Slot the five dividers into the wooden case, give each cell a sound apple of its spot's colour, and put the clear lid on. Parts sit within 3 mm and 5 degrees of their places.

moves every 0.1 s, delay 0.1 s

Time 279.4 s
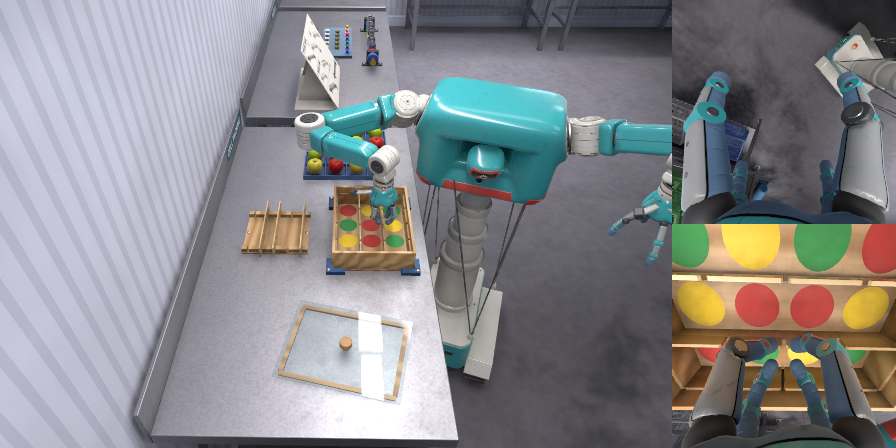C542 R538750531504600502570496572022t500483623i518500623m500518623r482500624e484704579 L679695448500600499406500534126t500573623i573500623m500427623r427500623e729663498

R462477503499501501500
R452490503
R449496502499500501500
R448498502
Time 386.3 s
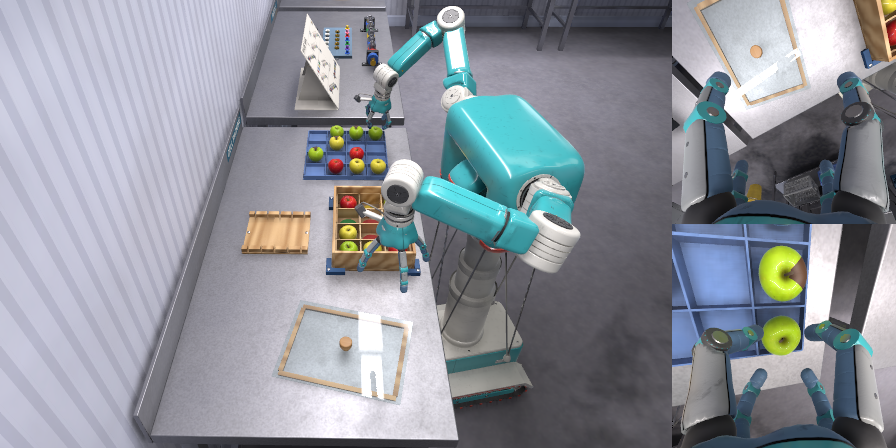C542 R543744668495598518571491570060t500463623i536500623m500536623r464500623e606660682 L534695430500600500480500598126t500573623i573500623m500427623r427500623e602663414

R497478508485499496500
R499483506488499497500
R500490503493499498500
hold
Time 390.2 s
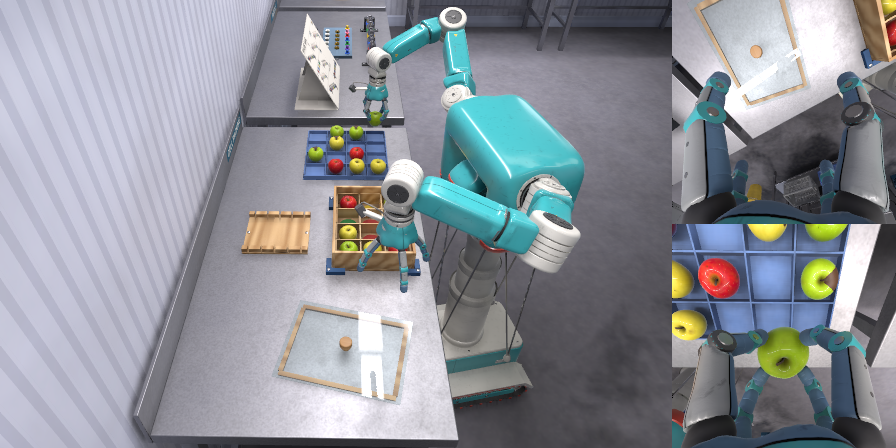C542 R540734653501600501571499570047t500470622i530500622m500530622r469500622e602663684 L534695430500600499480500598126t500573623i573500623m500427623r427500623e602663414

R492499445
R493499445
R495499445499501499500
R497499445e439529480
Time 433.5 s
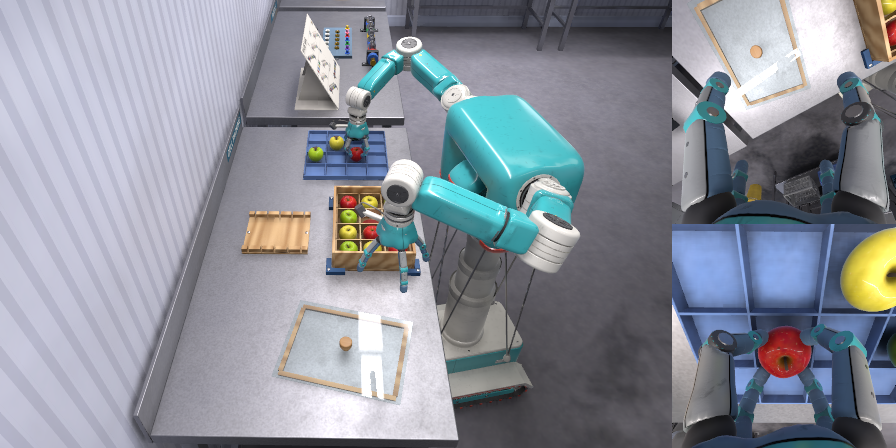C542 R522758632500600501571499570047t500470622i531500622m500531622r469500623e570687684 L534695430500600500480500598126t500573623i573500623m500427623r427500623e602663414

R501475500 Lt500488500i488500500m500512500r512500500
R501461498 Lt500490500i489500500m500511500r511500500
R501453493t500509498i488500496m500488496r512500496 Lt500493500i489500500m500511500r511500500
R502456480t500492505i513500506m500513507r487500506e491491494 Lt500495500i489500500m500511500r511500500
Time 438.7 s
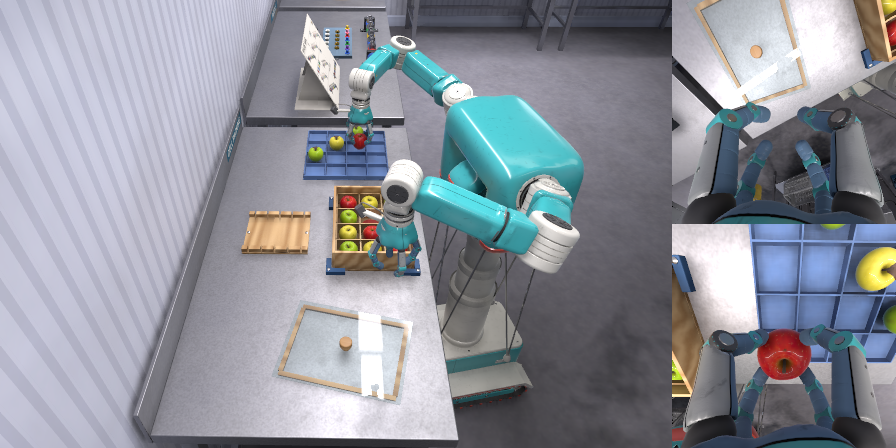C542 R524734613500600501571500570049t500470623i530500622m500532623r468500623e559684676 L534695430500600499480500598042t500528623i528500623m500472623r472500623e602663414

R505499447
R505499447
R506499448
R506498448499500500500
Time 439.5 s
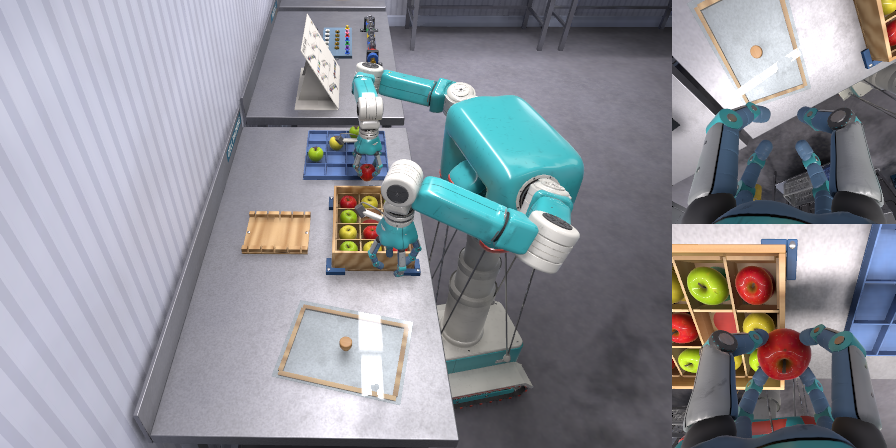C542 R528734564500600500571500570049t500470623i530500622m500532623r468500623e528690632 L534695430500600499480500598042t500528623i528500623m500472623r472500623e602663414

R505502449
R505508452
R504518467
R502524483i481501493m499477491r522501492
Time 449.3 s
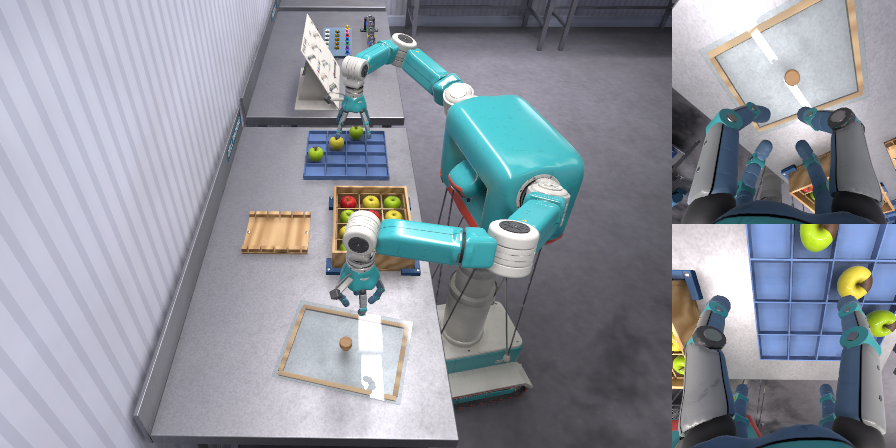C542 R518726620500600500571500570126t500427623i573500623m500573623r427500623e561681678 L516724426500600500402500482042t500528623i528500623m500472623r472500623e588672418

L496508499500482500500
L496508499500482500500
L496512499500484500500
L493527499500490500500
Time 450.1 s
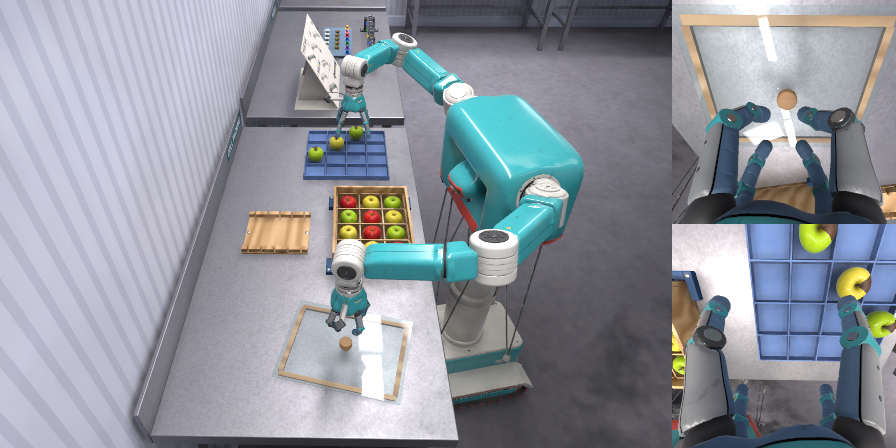C542 R518726620500600500571500570126t500427623i573500623m500573623r427500623e562681678 L510744425501600500415501448042t500528623i528500623m500472623r472500623e582680420

hold
hold
L500498500
hold
L500500500
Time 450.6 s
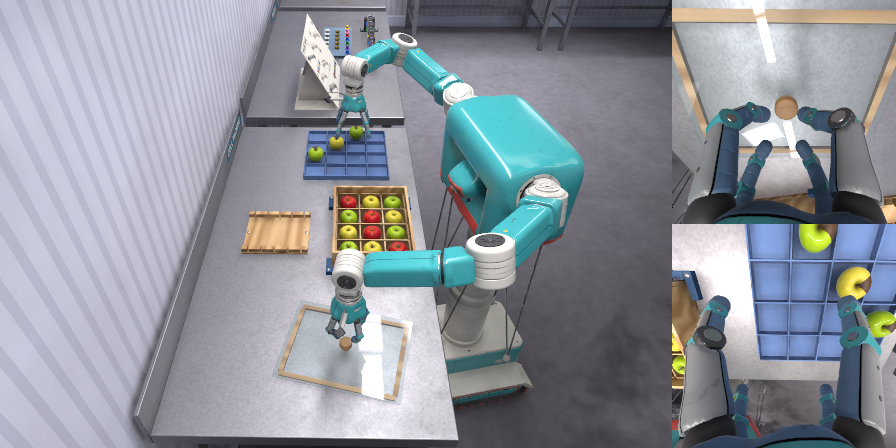C542 R518726621500600500571500570126t500427623i573500623m500573623r427500623e562681678 L510749425500600500415500448042t500528623i528500623m500472623r472500623e582682419

L499509497
L497519495
L498523497
L499521499
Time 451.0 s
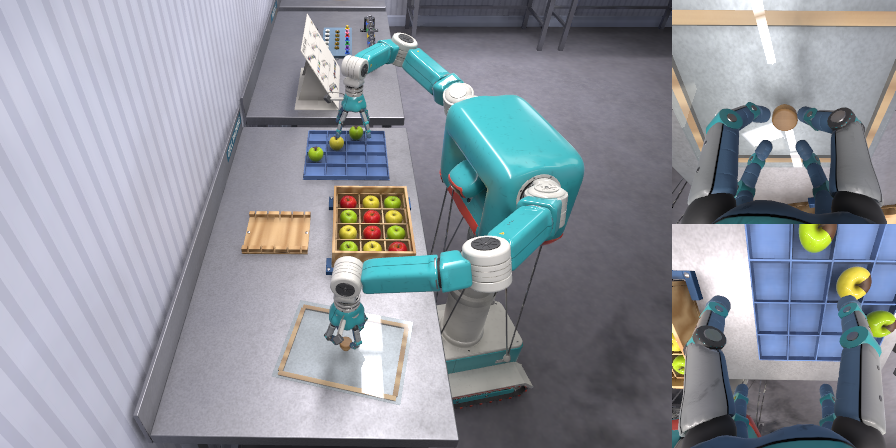C542 R518726620500600500571500570126t500427623i573500623m500573623r427500623e562681678 L509755424500600500415500448042t500528623i528500623m500472623r472500623e580684420

L501514500
L501507500
hold
hold
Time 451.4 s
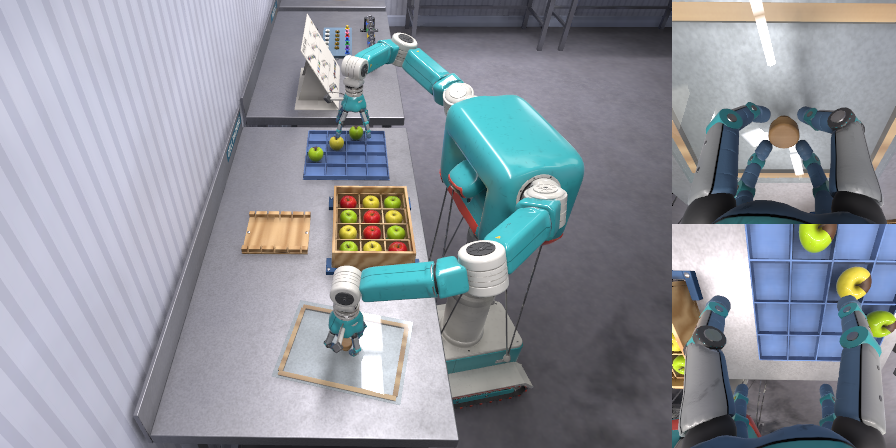C542 R518726621500600500571500570126t500427623i573500623m500573623r427500623e562681678 L509761424500600500415500448042t500528623i528500623m500472623r472500623e579688420

Lt500496500i496500500m500504500r504500500
Lt500495500i495500500m500505500r505500500
Lt500495500
Lt500495500i495500500m500505500r505500500
Lt500495500i495500500m500505500r505500500
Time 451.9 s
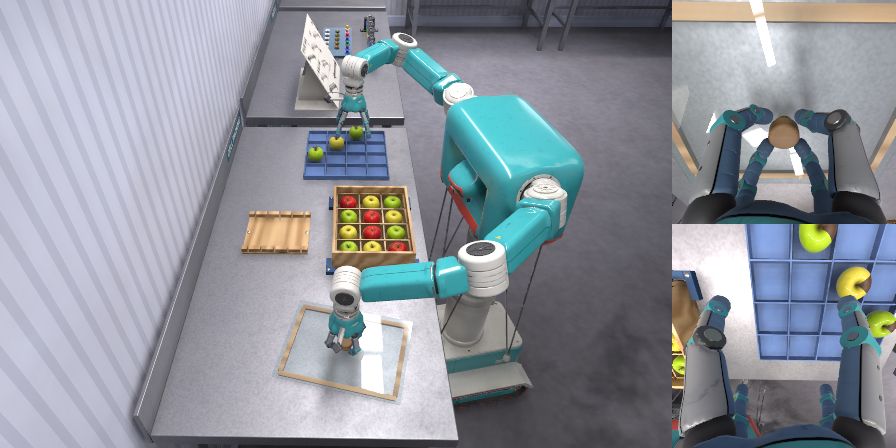C542 R518726621500600500571500570126t500427623i573500623m500573623r427500623e562681678 L509761424500600500415500448034t500523623i524500623m500476623r476500623e579688420

Lt500495500i495500500m500505500r505500500
Lt500495500i495500500m500500499r500500499
Lt500500499i497500500r499500500
Lt500490495i485500493m500517493r517500493
Lt500482490i475500485m500529485r529500485
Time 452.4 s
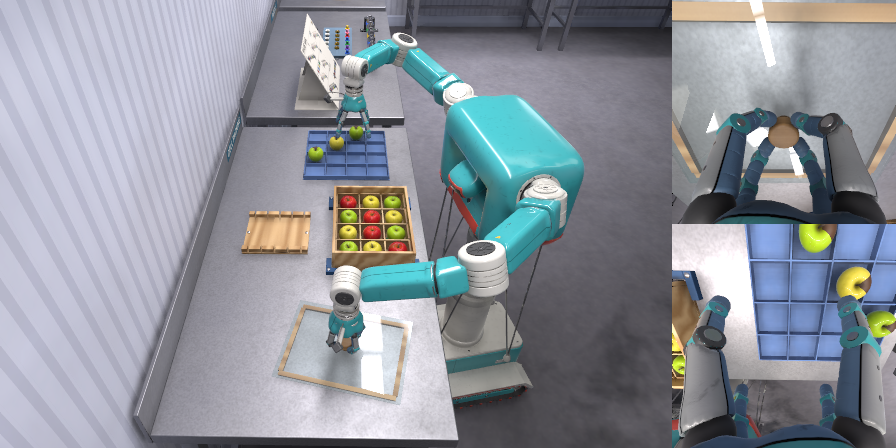C542 R518726620500600500571500570126t500427623i573500623m500573623r427500623e562681678 L509761424500600500415500448029t500519623i519500624m500477623r477500623e579688420

Lt500480489i473500483m500530483r530500482
Lm500528484r529500483
Lr528500483
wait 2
L501488500
L501476500
L500460501t500480488i473500482m500530482r530500481
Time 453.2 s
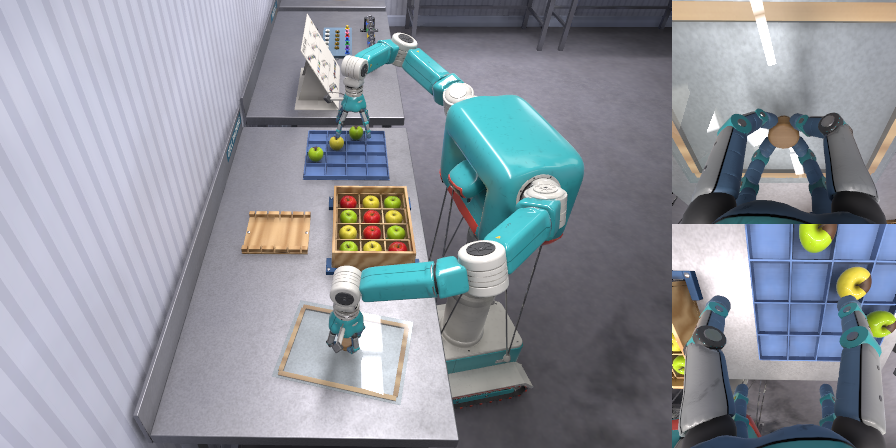C542 R518726620500600500571500570126t500427623i573500623m500573623r427500623e562681678 L509760424500600500415500448024t500517623i518500623m500480623r480500623e580688420

L501449503t500478486i470500478m500533479r533500478
L503446509t500476484i467500475m500535475r535500474
L505452516500501500500t500475484i466500474m500537474r537500473
L506467522500507500500
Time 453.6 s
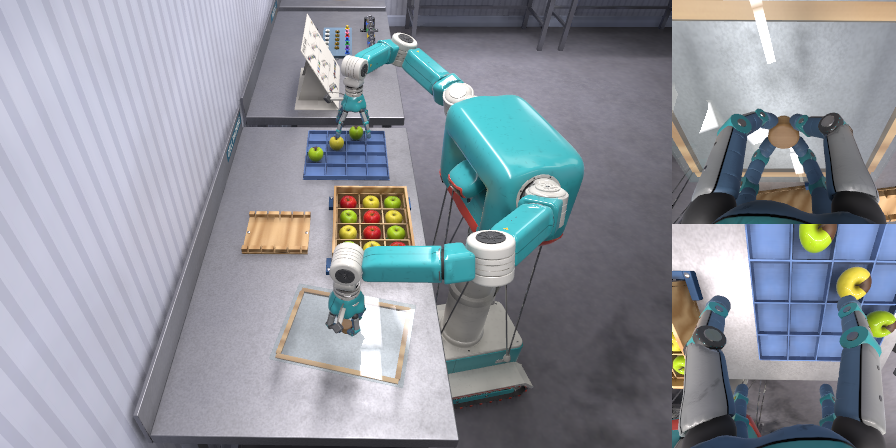C542 R518726620500600500571500570126t500427623i573500623m500573623r427500623e562681678 L509739426500600500415500448024t500517622i517500622m500480623r480500623e582677420

L507482527500513500500
L509492536500517500500e499490504
L510496544500518500500
L511497549500518500500
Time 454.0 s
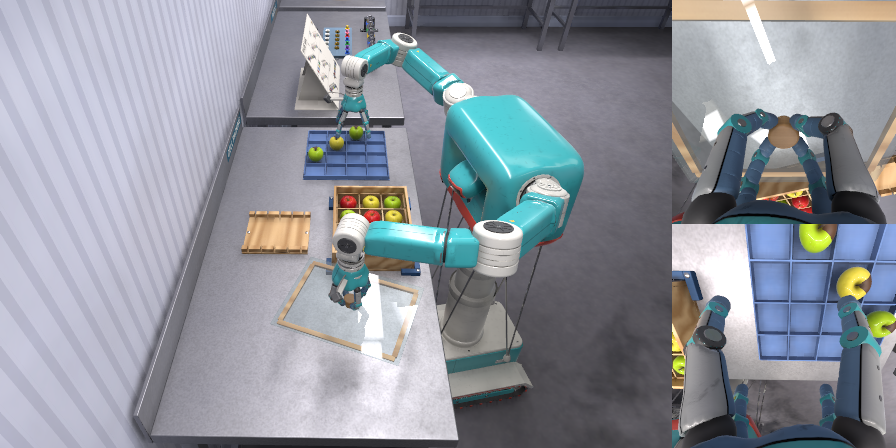C542 R518726620500600500571500570126t500427623i573500623m500573623r427500623e562681678 L512732440500600500406500466024t500517622i517500622m500480623r480500623e582673422

L512497550500518500500
L512498550500518500500
L512497550500518500500
L511497550500518500500
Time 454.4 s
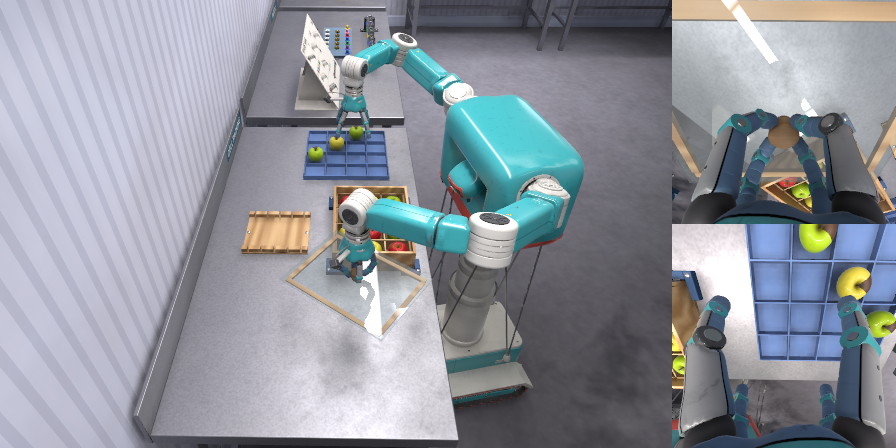C542 R518726620500600500571500570126t500427623i573500623m500573623r427500623e562681678 L516732459500600500401500490024t500517622i517500622m500480623r480500623e580671425

L511498549500518500500
L511498549500518500500
L512497549500518500500e484496523
L512497550501518500500e484496525
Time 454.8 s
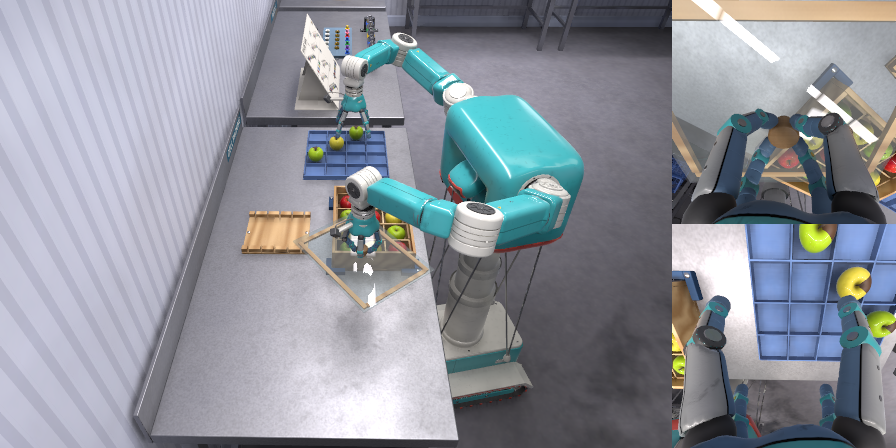C542 R518726620500600500571500570126t500427623i573500623m500573623r427500623e562681678 L520733484500600499402500521024t500517622i517500622m500480623r480500623e572670435

L511497550501518500500e484497527
L511497549500518500500
L511497549500518500500
L511497549500518500500
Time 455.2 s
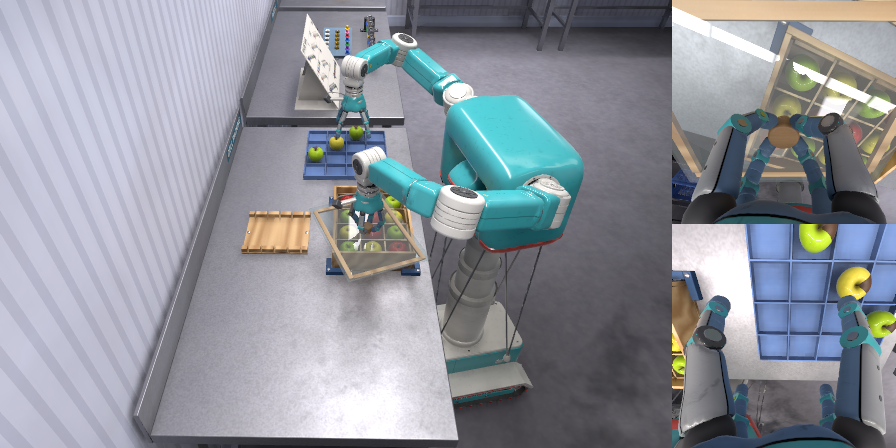C542 R518726620500600500571500570126t500427623i573500623m500573623r427500623e562681678 L525732506500600500412500547024t500517622i517500622m500480623r480500623e564669447

L511498546500518500500i466499474m499536474r537499473
L509500538500517500500i466499474m499536474r537499473
L507502529501514500500i466499474m499536474r537499473
L505510521501508500500i466499474m499536474r537499473
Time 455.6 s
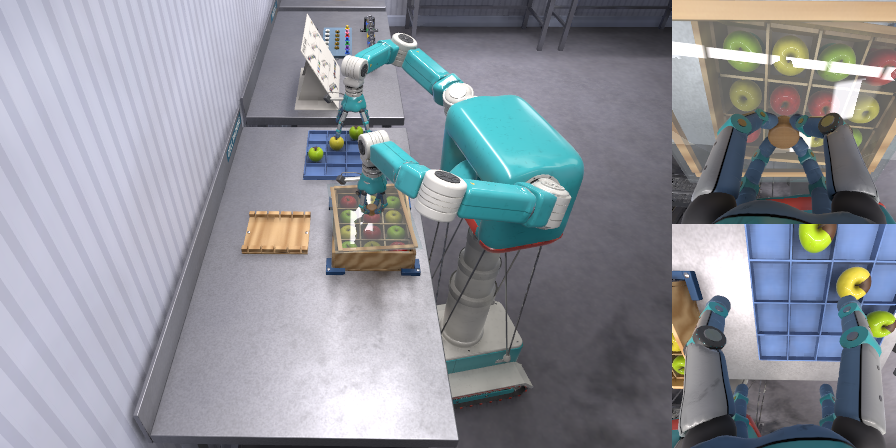C542 R518726621500600500571500570126t500427623i573500623m500573623r427500623e562681678 L528733523500600500425500566024t500517622i517500622m500480623r480500623e560670458

L504518516500503500500i466499474m499536474r537499473
L503513509i466499474m499536474r537499473
Li466499474m499536474r537499473
Li466499474m499536474r537499473
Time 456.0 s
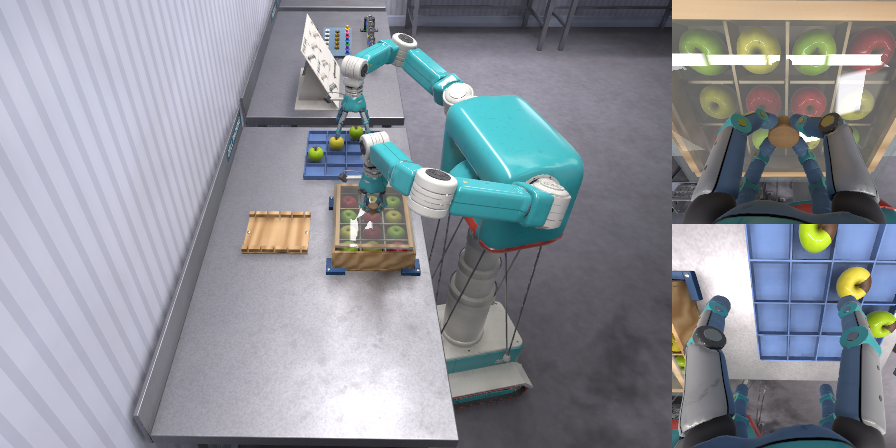C542 R518726621500600500571500570126t500427623i573500623m500573623r427500623e562681678 L529739530500600500430500572024t500517622i517500622m500480623r480500623e557674464

Li466499474m498536474r537499473
Li466499474m498536474r537499473
Li466499474m498536474r537499473
Li466499474m498536474r537499473
Li466499474m498536474r537499473
Li466499474m498536474r537499473
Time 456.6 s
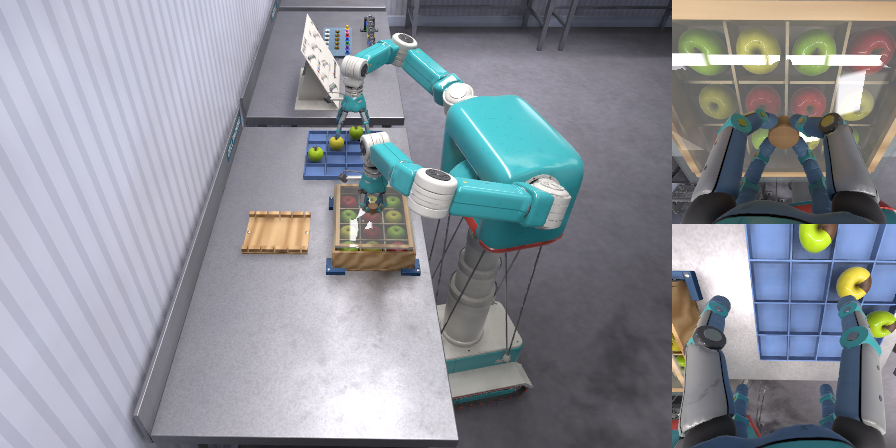C542 R518726621500600500571500570126t500427623i573500623m500573623r427500623e562681678 L529739530500600500430500572024t500517622i517500622m500480623r480500623e557674464

Li466499474m498536474r537499473
Li466499474m498536474r537499473
Li466499474m498536475r537499473
L501499501i466499474m498536475r537499473
L500501503500500499500i466499474m498536475r537499473
L500502503i466499474m498536474r537499472
L501502502500500499500i466499474m498536474r537499472
L502503500i466499474m498536475r537499473
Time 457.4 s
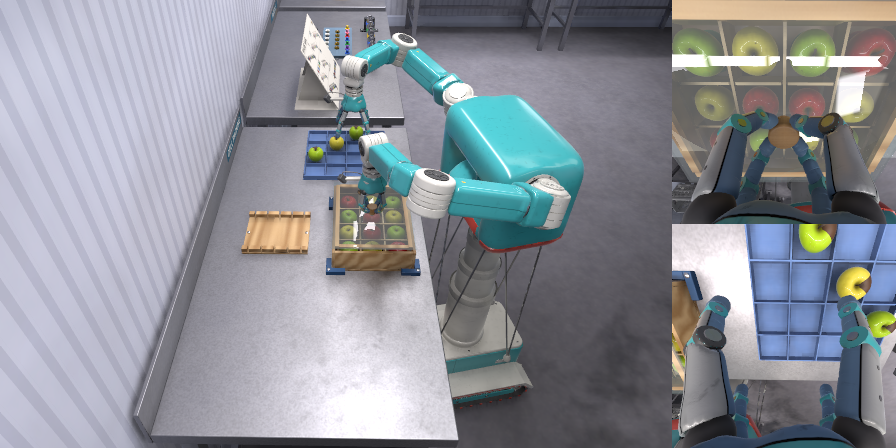C542 R518726621500600500571500570126t500427623i573500623m500573623r427500623e562681678 L529741531501600500430501572024t500517622i517500622m500480623r480500623e557675465

L502504500i466499474m498536475r537499473
L501504500i466499474m498536475r537499473
L501503500i466499474m498536474r537499472
L501501500i466499474m498536474r537499472
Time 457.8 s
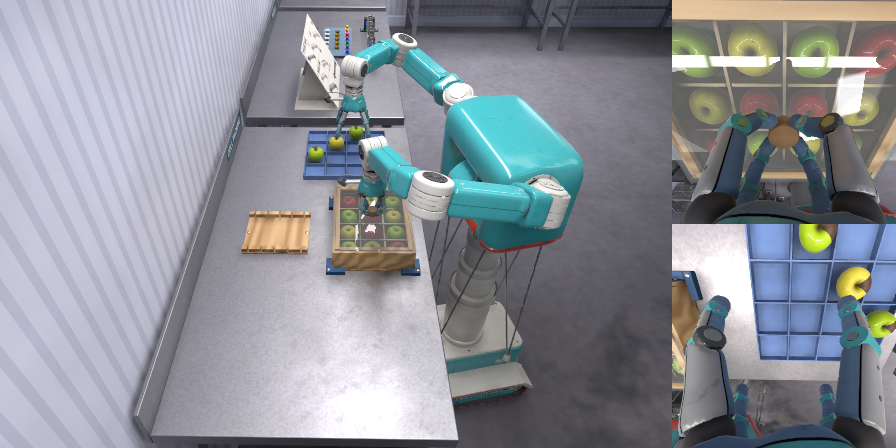C542 R518726621500600500571500570126t500427623i573500623m500573623r427500623e562681678 L529743531502600500430501572024t500517622i517500622m500480623r480500623e556676465

Li466499474m498536475r537499473
Li466499474m498536475r537499473
Li466499474m498536475r537499473
Li466498474m498536474r537499472
L501500500t500487493i480499489m498521490r521499489
Lt500499500i499500500m500501500r501500500
Lt500502500i501500500m500499500r499500500
Lt500503500i502500500m500498500r498500500
Lt500503499i503500499m500497499r497500499
Lt500507500i507500500m500494500r494500500
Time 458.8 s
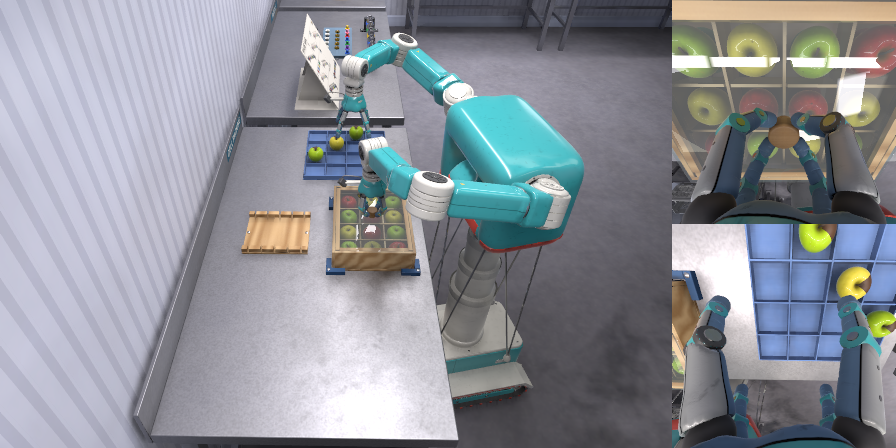C542 R518726621500600500571500570126t500427623i573500623m500573623r427500623e562681678 L529744531502600500430501572029t500520623i520500623m500477623r477500623e556677465

Lt500507500i508500500m500493500r494500500
Lm500496500r496500500
Li503500500m500499500
hold
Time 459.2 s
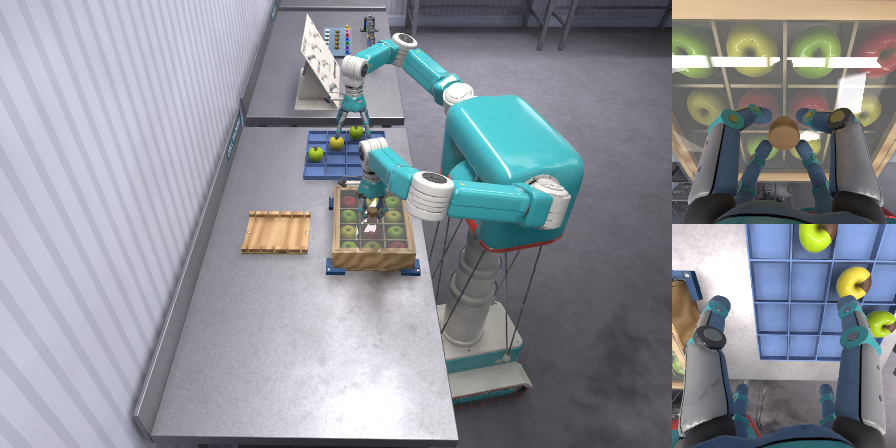C542 R518726621500600500571500570126t500427623i573500623m500573623r427500623e562681678 L529744531502600500430501572042t500527623i527500623m500472623r472500623e556677465

L501491500t500509500i509500500m500492500r491500500
L501477500t500517500i517500500m500483500r483500500
L502464496t500524500i525500500m500476500r476500500
L505458489t500527500i528500500m500472500r473500500
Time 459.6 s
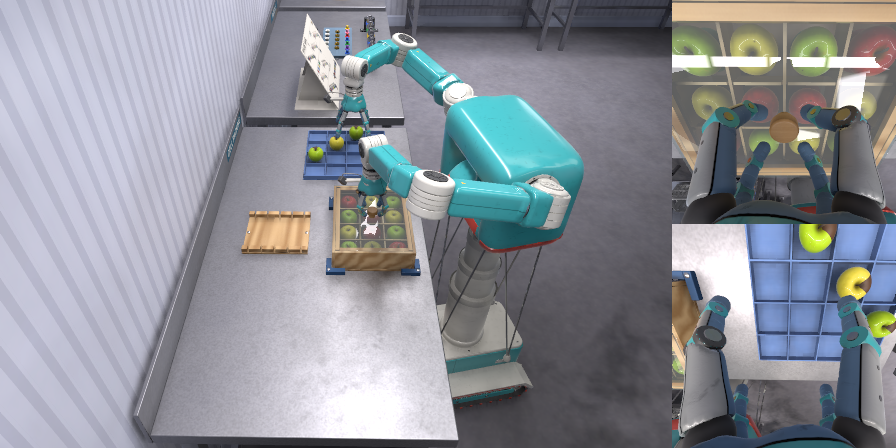C542 R518726621500600500571500570126t500427623i573500623m500573623r427500623e562681678 L529738530502600500430501572062t500538623i537500623m500463623r462500623e558672464

L509461477t500528500i529500500m500471500r471500500e514476477
L514470465t500520501i523500500m500477500r477500500
L517479457m500486499
L517486454t500506499r494500499
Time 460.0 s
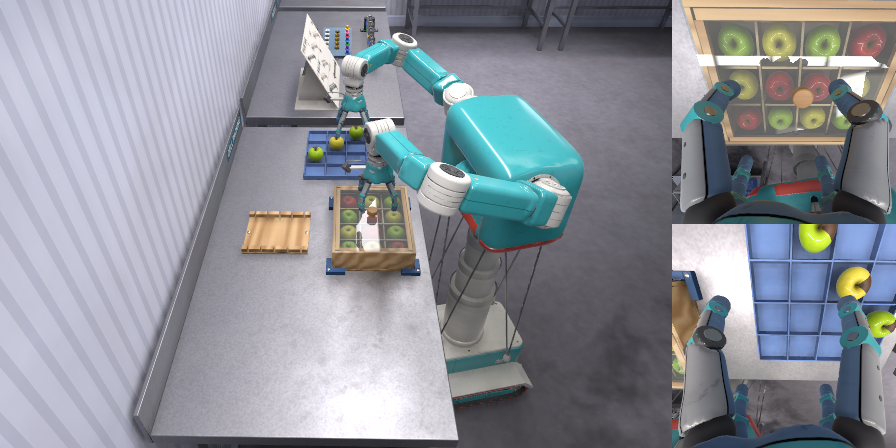C542 R518726621500600500571500570126t500427623i573500623m500573623r427500623e562681678 L533724521501600500430501571121t500567623i567500624m500433624r433500624e563665455

L516490457
L514492463t500502500
L510494475
L505496489500500500500t500499500
